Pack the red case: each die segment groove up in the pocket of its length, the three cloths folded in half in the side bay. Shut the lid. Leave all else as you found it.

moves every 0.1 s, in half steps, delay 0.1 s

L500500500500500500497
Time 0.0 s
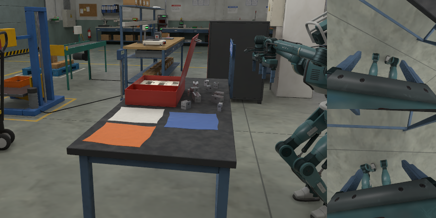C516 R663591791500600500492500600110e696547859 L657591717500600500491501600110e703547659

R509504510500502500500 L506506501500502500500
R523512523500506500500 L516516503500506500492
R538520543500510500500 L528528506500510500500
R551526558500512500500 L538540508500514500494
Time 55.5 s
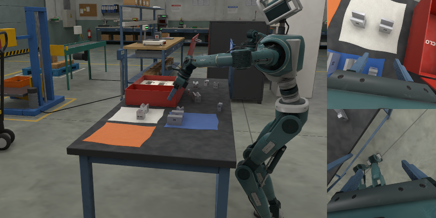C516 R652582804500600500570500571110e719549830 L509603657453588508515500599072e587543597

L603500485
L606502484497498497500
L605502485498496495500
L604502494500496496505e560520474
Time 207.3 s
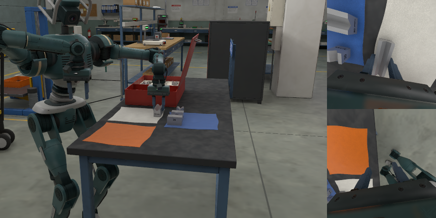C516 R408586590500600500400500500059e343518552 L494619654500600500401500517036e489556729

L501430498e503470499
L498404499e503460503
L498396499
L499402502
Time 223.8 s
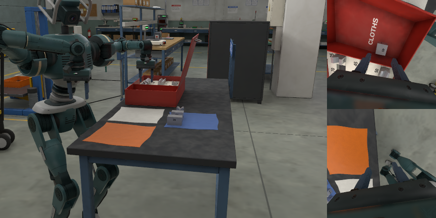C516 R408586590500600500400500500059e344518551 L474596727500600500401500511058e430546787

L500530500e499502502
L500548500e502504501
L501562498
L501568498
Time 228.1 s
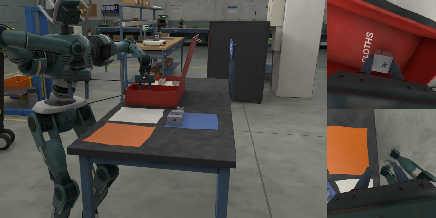C516 R408586590500600500400500500059e344518551 L473614715500600500401500511042e444546783

L513444495
L512442497
L514442498
L515444496
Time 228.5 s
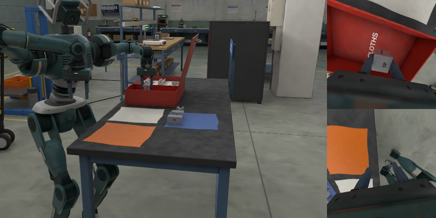C516 R408586590500600500400500500059e344518552 L476602715500600500401500511042e444547783

L513446495
L514446493
L515446487
L514450478
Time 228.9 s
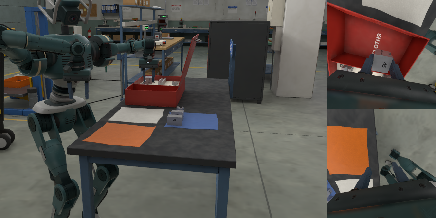C516 R408586590500600500400500500059e344518552 L479591713500600500401500510042e448547781

L514462464500498500500
L511474455
L509484449500496500500
L508492447
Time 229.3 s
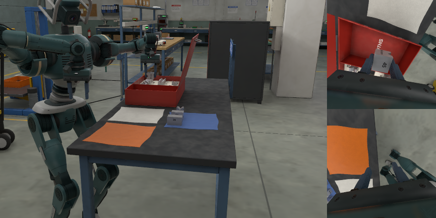C516 R408586590500600500400500500059e344518552 L482584706500600500400500509042e458546776

L507496444
L506498442498498499500
L506498442498496499500
L507498444500496500500
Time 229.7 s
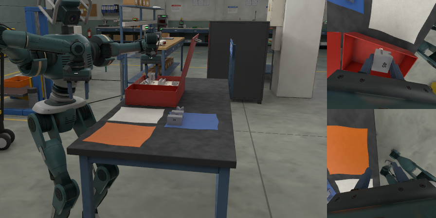C516 R408586590500600500400500500059e344518552 L484584693500600500400500507042e468545767

L507496446
L507496446500498500500e535488450
L507496446
L507496444498496499500
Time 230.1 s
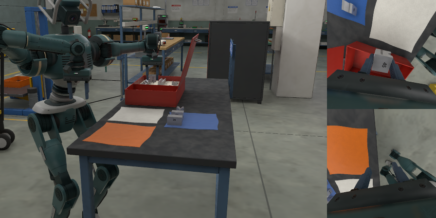C516 R408586590500600500400500500059e344518552 L486584682500600501400500505042e477544756

L506496443
L507496446500498500500
L507498446500498500500
L507500444500496500500
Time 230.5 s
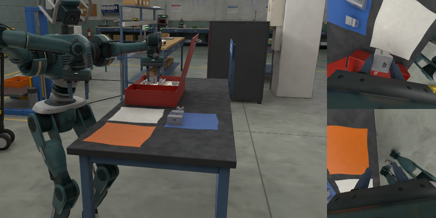C516 R408586590500600500400500500059e344518552 L487584670500600500400500503042e484542745

L508508447
L509516451498498499500
L507528459498498499500
L508538468
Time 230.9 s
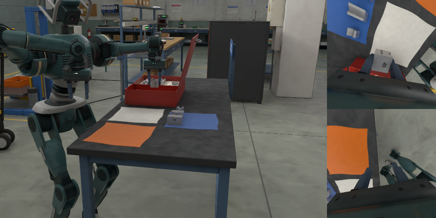C516 R408586590500600500400500500059e344518552 L489587659500600500400500501042e488543734

L510546478e505510485
L509550484e503508488
L508550488
L508550488
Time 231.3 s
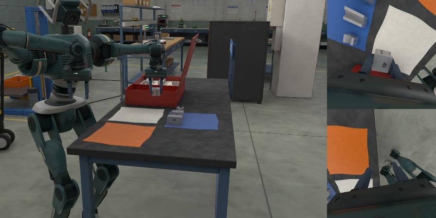C516 R408586590500600500400500500059e344518552 L491596655500600500400500501042e490545730

L508550488
L507550490
L506550492
L503548493
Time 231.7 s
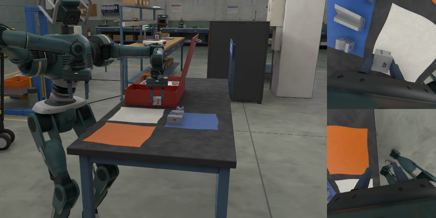C516 R408586590500600500400500500059e344518552 L492609652500600500400500501042e490549728

L502542496
L500534500
L500524500
L500516500
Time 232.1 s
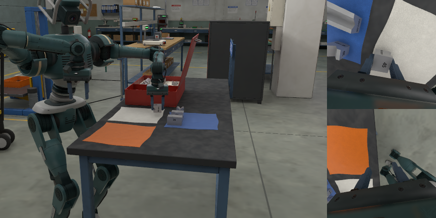C516 R408586590500600500400500500059e343518551 L493619652500600500400500501042e490553726

L500510500
L500506500
L500502500
hold
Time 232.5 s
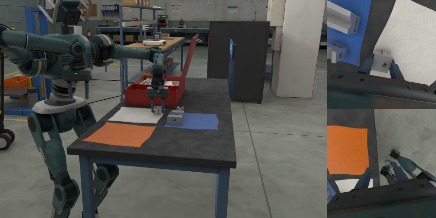C516 R408586590500600500400500500059e343518551 L493621651500600500400500501042e490555726

hold
hold
L498498499500500500520
hold
hold
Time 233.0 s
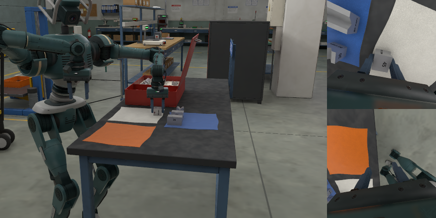C516 R408586590500600500400500500059e344518551 L493621651500600500400500501048e490555726

hold
hold
hold
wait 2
L501480503
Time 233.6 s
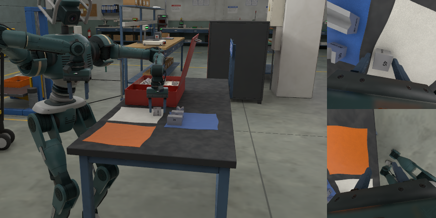C516 R408586590500600500400500500059e344518551 L493621651500600500400500501062e490555726

L499456502
L496434500502502501500
L489430500503508499500e503466499
L488452501509518495500e504472486
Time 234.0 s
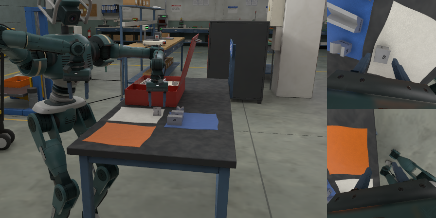C516 R408586590500600500400500500059e344518552 L492611652500600500400500502062e490552726

L491478505514526493500
L490494502516530494500
L490496502514532493503
L488496503514532493500
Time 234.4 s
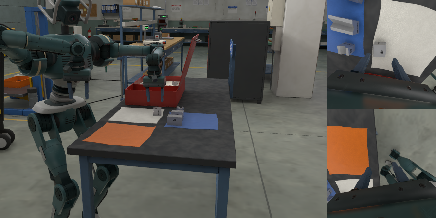C516 R408586590500600500400500500059e344518551 L490606652505599509402503521063e491548723

L488496503517532492500
L488498503517530492500
L486498502514530493500
L486498502514532493500
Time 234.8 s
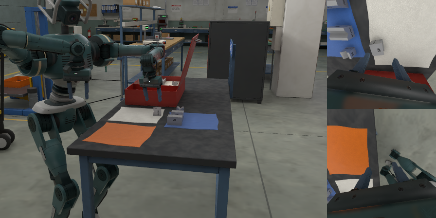C516 R408586590500600500400500500059e344518551 L487606653514597518410505544065e492547718

L488498503516532494500
L488498501516530494500
L488500501514530493500
L488502501515532491500e500488476
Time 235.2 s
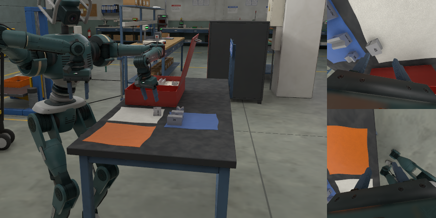C516 R408586590500600500400500500059e344518551 L485605653523594524423503564065e492546713

L489502500515532491500e500478476
L492502499512528488500e497470472
L494504499510526483500e497476472
L494504499509526480500e496478470
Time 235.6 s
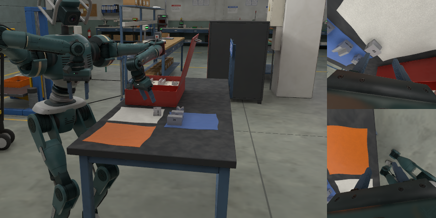C516 R408587590500600500400500500059e343519552 L483606653537589526439502579065e492542707

L495504498507528479500e493476466
L495506498507528479500
L496506498507526479500
L496508498507526479500
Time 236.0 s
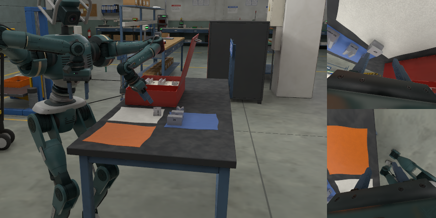C516 R408586590500600500400500500059e343519552 L482607653555581522457505590065e491538701

L495508496507526479500
L495508496507526479500
L495508496508528477500
L497508497508528477500
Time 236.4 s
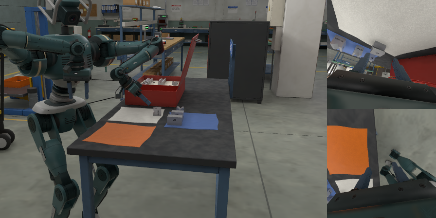C516 R408586590500600500400500500059e343519552 L481608652570570514477505597065e490538695

L498508495507526479500
L502510496506524481500
L504516495508522482500e492504470
L519528497505514489500e496506485
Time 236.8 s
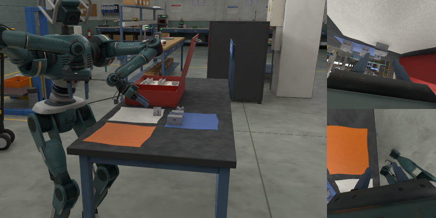C516 R408586590500600500400500500059e343519552 L480610651581559503494502600065e488539688

L531538499e501514503
L537538501500500500500e510520522
L535530500e508518521
L529520500e504510515
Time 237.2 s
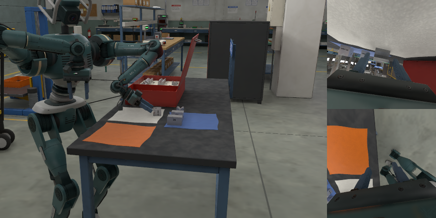C516 R408586590500600500400500500059e344518551 L486617651584555500501500600065e488542688

L522514501
L513508499
hold
hold
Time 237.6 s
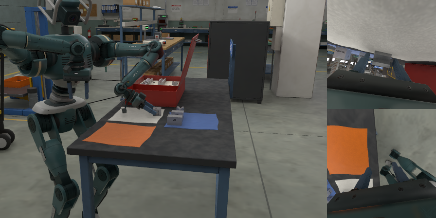C516 R408586590500600500400500500059e343519552 L491620651584555500500500600065e489543690

hold
L502500501
L504500500500500500460
L504500500500500500460
L502500501500500500460
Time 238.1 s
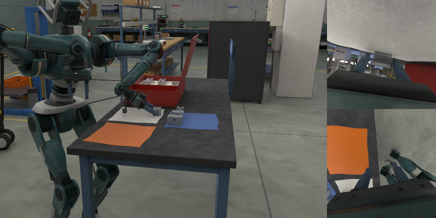C516 R408586590500600500400500500059e343519552 L491620651584555500501500600059e489543691

L500500500500500500460
L500500500500500500460
L500500500500500500490
L500500500500500500490
L500500500500500500490
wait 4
L500486500499500502500
